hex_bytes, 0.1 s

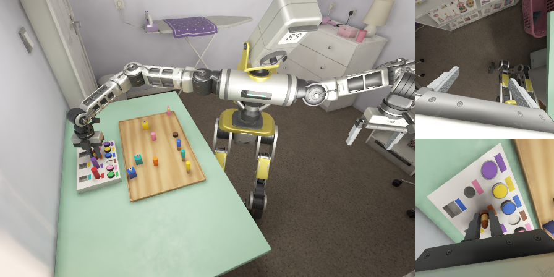R -481 733 688, 0 100 0, 100 0 9, 19. L 544 484 532, 0 100 0, -99 0 15, 110. Base. Camera 781, 2 67 74, 100 -3 0

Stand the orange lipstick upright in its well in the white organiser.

8017FC805800800800B08800800800800800800000800800800
